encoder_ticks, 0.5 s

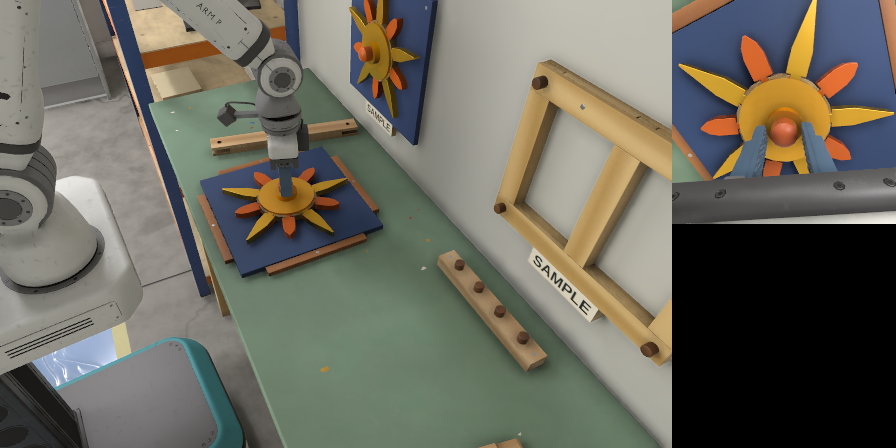R joints 12 16 124 0 40 -169, 467 -83 59, -1 0 -100, 39 92 0, 35. Torso joints 449. Camera 192 -730 639, 36 61 -70, 86 -51 0
2180,2232,3457,2050,2506,129,35,449

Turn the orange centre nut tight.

2180,2233,3457,2049,2506,130,21,449
